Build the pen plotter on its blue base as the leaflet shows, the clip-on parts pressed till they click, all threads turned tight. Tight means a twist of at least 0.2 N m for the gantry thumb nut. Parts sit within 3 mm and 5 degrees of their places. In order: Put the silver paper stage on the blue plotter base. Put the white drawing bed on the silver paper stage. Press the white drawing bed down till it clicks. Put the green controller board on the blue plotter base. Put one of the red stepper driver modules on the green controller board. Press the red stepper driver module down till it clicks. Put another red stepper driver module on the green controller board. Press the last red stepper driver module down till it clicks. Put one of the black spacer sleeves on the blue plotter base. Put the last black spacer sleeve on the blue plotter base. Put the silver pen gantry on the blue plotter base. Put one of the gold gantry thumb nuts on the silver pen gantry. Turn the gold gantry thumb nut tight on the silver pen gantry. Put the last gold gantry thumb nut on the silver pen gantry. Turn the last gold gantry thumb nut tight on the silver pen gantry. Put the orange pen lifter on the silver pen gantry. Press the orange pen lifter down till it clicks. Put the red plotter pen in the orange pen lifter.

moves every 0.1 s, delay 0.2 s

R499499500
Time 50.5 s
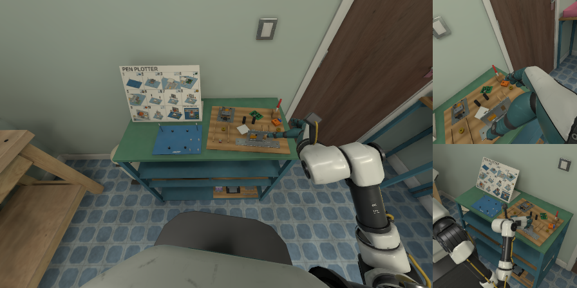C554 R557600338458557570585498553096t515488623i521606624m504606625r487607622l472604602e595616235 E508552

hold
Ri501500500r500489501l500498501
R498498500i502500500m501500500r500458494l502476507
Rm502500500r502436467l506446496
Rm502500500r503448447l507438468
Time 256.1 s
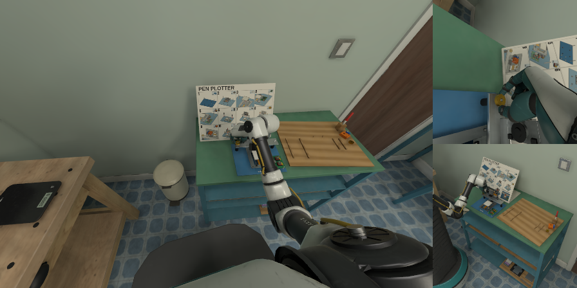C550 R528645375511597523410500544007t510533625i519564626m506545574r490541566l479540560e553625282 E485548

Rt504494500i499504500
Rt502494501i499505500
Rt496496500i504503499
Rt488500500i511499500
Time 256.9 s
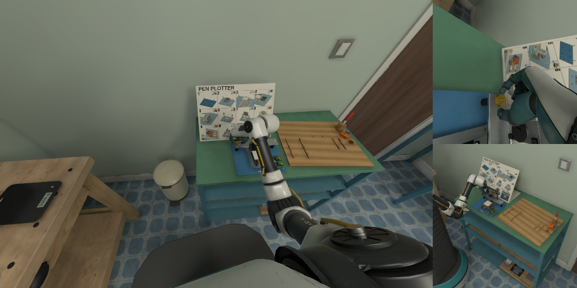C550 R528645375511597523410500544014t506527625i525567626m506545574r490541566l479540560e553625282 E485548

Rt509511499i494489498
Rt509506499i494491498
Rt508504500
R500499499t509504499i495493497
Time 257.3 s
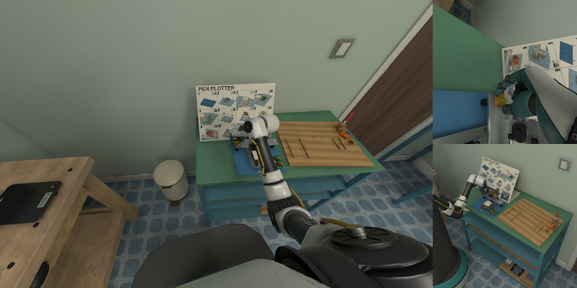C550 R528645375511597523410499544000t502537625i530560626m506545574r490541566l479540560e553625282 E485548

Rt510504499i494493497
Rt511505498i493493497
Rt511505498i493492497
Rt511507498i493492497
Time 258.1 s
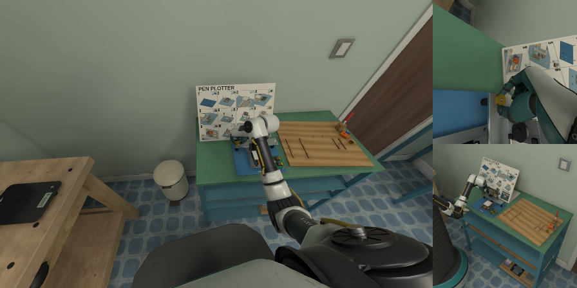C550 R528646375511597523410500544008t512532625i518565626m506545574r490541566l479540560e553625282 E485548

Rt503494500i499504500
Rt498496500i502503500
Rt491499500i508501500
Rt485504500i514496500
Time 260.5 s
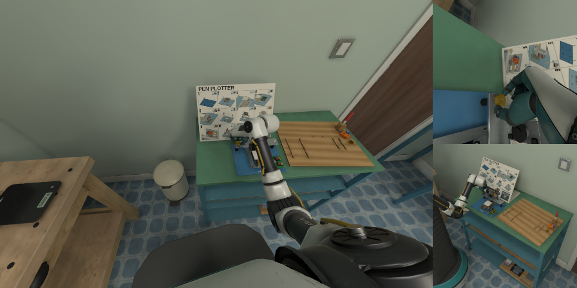C550 R528645375511597523410500544015t516527624i515568626m506545574r490541566l479540560e553625282 E485548

Rt488508500i511492500
Rt496509500i503492499
Rt504510500i496490498
Rt508511499i494489497
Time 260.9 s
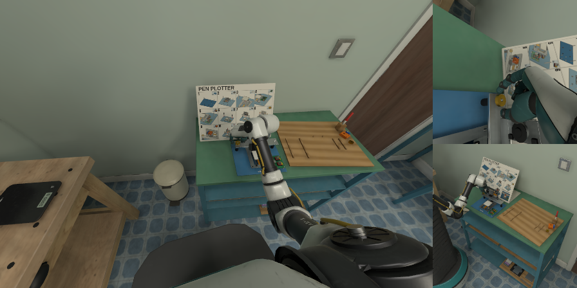C550 R528645375511597523410500544009t501530625i530564626m506545574r490541566l479540560e553625282 E485548

Rt509506500i495492498
hold
Rt509504499i495494498
Rt510504498i494494497
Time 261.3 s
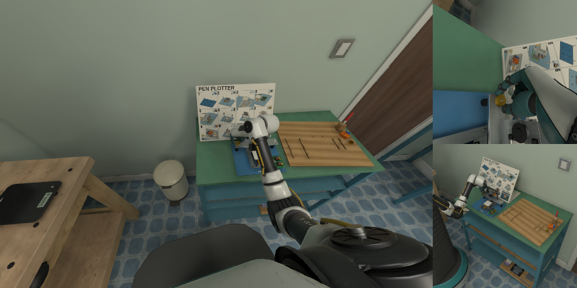C550 R528645375511597523410499544000t502537625i529559626m506545574r490541566l479540560e553625282 E485548

Rt511504498i493494497
Rt511506498i493493497
Rt511507498i493492497
Rt510508497i494491497
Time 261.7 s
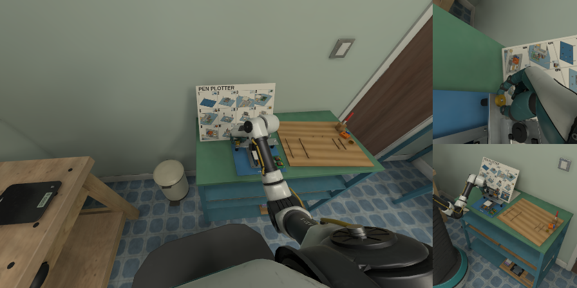C550 R528646375511597523410500544005t506533624i524563626m506545574r490541566l479540560e553625282 E485548

Rt509509497
Rt505498500i498501500
Rt504495500i500504500
Rt502494500i499505500
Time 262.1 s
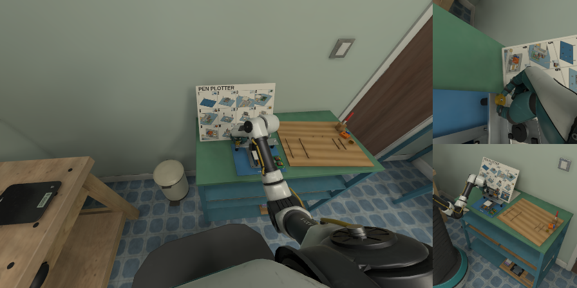C550 R528646375511597523410500544008t513531624i515564626m506545574r490541566l479540560e553625282 E485548

Rt497496500i503503500
Rt489500500i509500500
Rt485505500i515495500
Rt486508500i514493500
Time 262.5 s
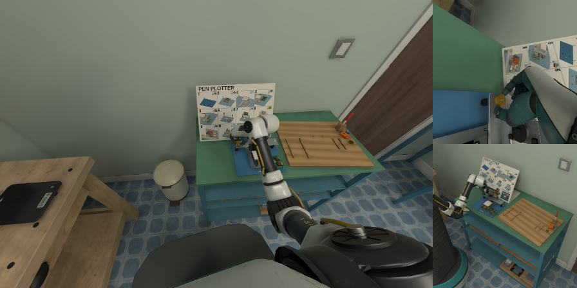C550 R528645375511597523410500544016t516526624i515569626m506545574r490541566l479540560e553625282 E485548

Rt493509500i507492500
Rt501510500i499491499
Rt507511500i494489498
Rt510507500
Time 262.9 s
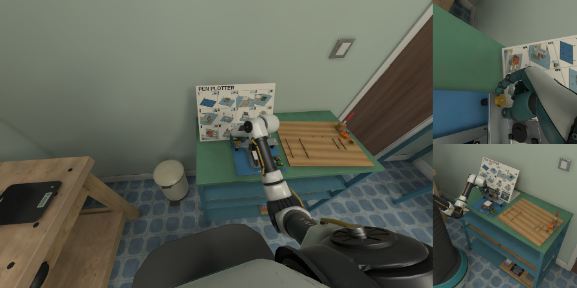C550 R528646375511597523410500544007t499532625i531562626m506545574r490541566l479540560e553625282 E485548

Ri495492498
R500499499t509504499i495493497
Rt510504499i494493497
Rt510504498i493493496
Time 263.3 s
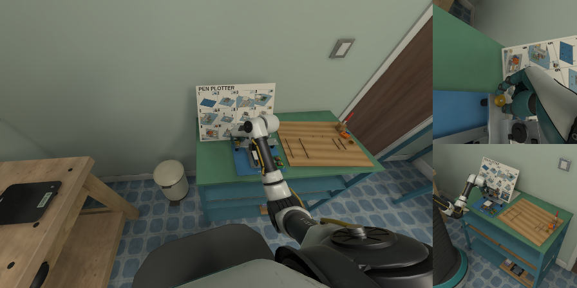C550 R528645375511597523410499544001t503536625i529560627m506545574r490541566l479540560e553625282 E485548

Rt511505498i493493497
Rt511506498i493492497
Rt511507498i494491497
Rt510508498
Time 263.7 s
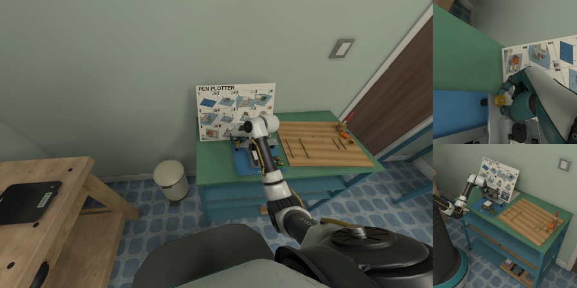C550 R528646375511597523410499544006t506534624i523563626m506545574r490541566l479540560e553625282 E485548

Rt506498500i497500500
Rt505496500i499503500
Rt504494500i499505500
Rt500495500i501504500
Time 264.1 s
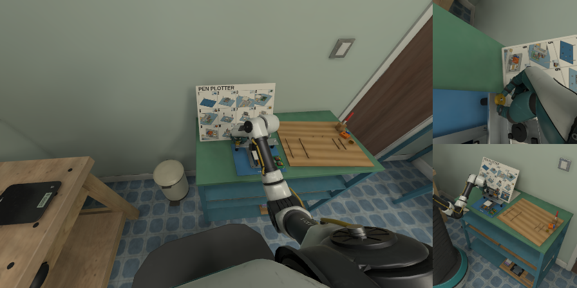C550 R529646375511597523410500544008t513532624i515565626m506545574r490541566l479540560e553625282 E485548

Rt493498500i507502500
Rt486503500i513497500
Rt484507500i515493500
Rt490508500i510492500
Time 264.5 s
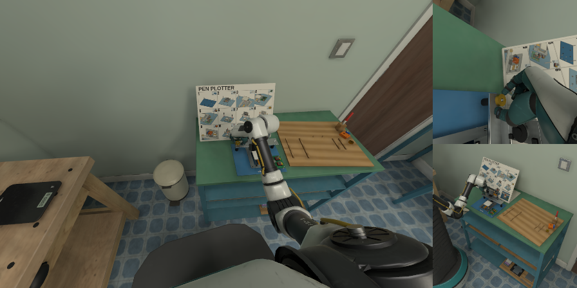C550 R528646375511597523410500544017t514526625i517569626m506545574r490541566l479540560e553625282 E485548

Rt498509500i502491499
Rt506511499i496490498
Rt508511499i493489497
Rt508505500i494492498
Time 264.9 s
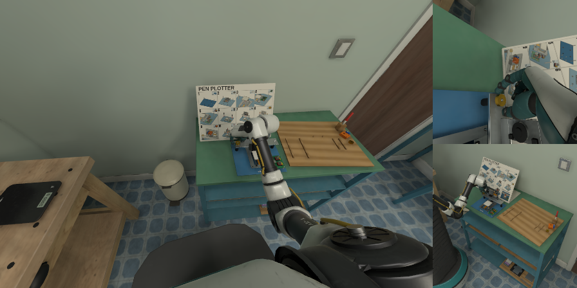C550 R528646375511597523410500544005t500533625i531561626m506545574r490541566l479540560e553625282 E485548

Rt509504500
Rt509504499i495493497
Rt510504499i494493497
Rt511505498i493493497
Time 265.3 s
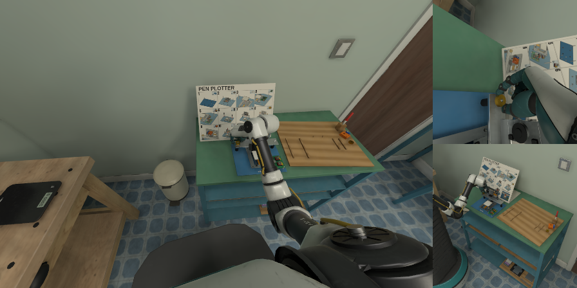C550 R528646375511597523410499544002t503536625i528561627m506545574r490541566l479540560e553625282 E485548

Rt511505498i493492497
Rt511506498i494491497
Rt510507498i495490497
Rt509508497
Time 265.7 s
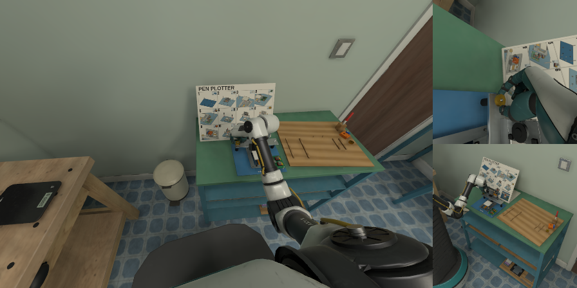C550 R528646375511597523410499544006t508533625i521564626m506545574r490541566l479540560e553625282 E485548

Rt505497500i498502500
Rt504494500i499505500
Rt503494501i500505500
Rt496496500i504503500
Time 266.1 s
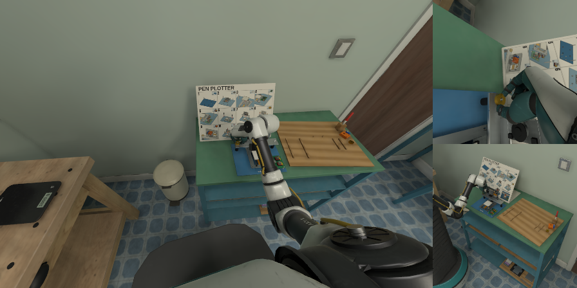C550 R529646375511597523410500544008t514532624i515565626m506545574r490541566l479540560e553625282 E485548

Rt488500500i511499500
Rt484505500i515494500
Rt486508500i513493500
Rt495509500i506492499
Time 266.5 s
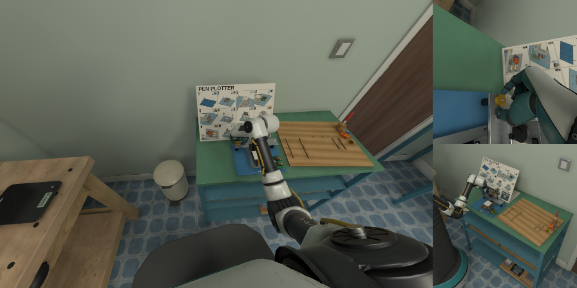C550 R528646375511597523410500544016t512526625i519569626m506545574r490541566l479540560e553625282 E485548

Rt504510499i498491498
Rt509511499i494489498
Rt509506500i494491498
hold
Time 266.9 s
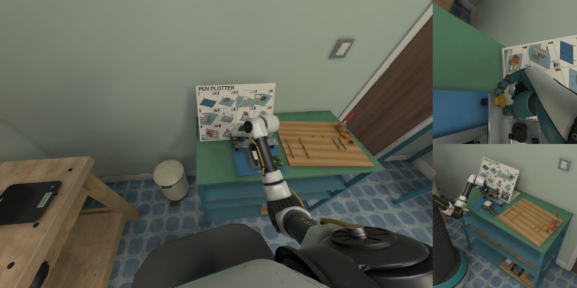C550 R528646375511597523410499544003t501535625i531560626m506545574r490541566l479540560e553625282 E485548

Rt508504499i494493497
Rt509505499i493493497
Rt510505498i493493497
Rt511506498i493492497
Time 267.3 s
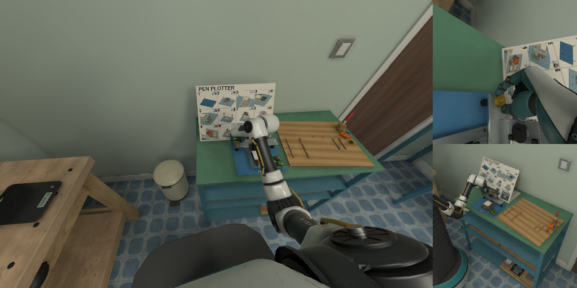C550 R528645375511597523410499544002t503536625i528561626m506545574r490541566l479540560e553625282 E485548

Rt511507497i494491497
Rt510508497i494490497
hold
Rt504498500i497500499
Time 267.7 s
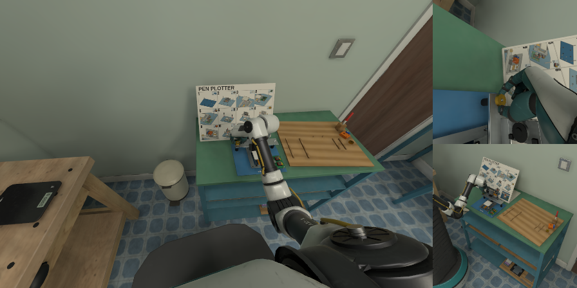C550 R528646375511597523410500544008t510532625i520565627m506545574r490541566l479540560e553625282 E485548

Rt503495500i499503499
Rt502494500i499504499
Rt498496500i502503500
Rt490499500i508501500
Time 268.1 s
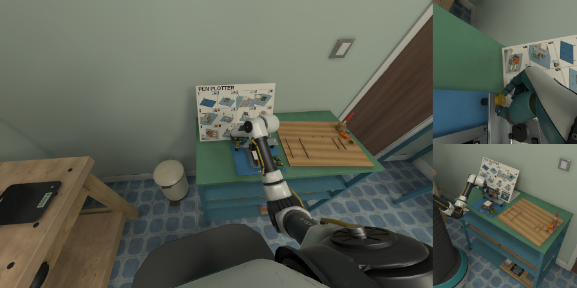C550 R528646375511597523410500544011t516529625i515566626m506545574r490541566l479540560e553625282 E485548

Rt485504500i514497500
Rt484507500i514493500
Rt491508500i508492500
Rt500510500i501491500
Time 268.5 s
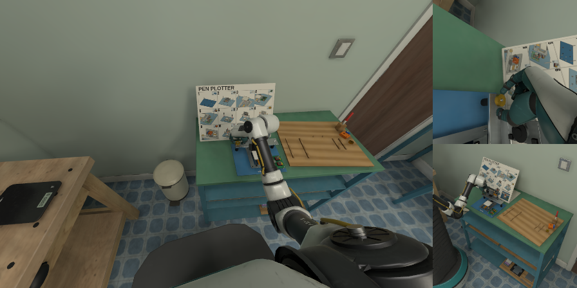C550 R528646375511597523410499544015t508527625i522568626m506545574r490541566l479540560e553625282 E485548

Rt507511499i495490498
Rt509510499i494490497
Rt508505500i495492498
Rt508504500i495493498
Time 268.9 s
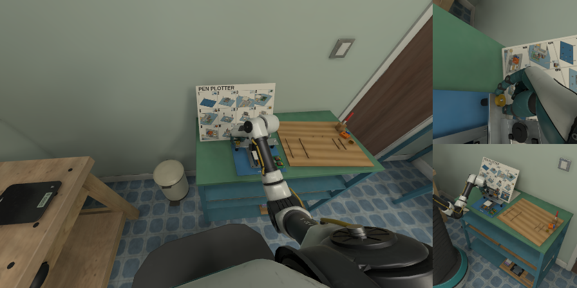C550 R528646375511597523410499544000t502537625i530560626m506545574r490541566l479540560e553625282 E485548

Rt509504499i495494497
Rt510504498i494494497
Rt511505498i493493497
Rt511506498i493492497
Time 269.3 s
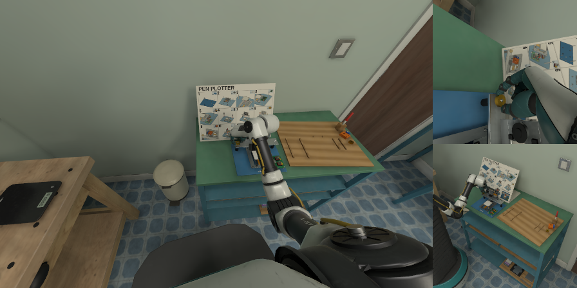C550 R528646375511597523410499544002t504536625i527561626m506545574r490541566l479540560e553625282 E485548

Rt511507498i494491497
Rt510508497i496490497
hold
Rt504497500i498502500
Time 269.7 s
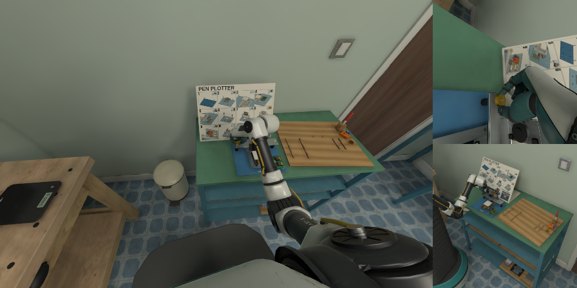C550 R528646375511597523410500544008t511532625i519564626m506545574r490541566l479540560e553625282 E485548

Rt502495500i498505500
Rt500495500i499505500
Rt494497500i505503500
Rt487501500i512498500
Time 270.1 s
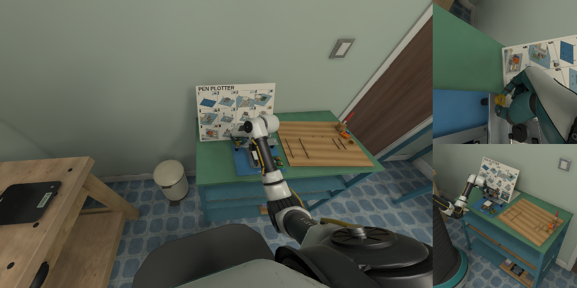C550 R528646375511597523410500544012t516529625i515566626m506545574r490541566l479540560e553625282 E485548

Rt484506500i515494500
Rt488508500i511492500
Rt497509500i504492499
Rt505511499i497490498
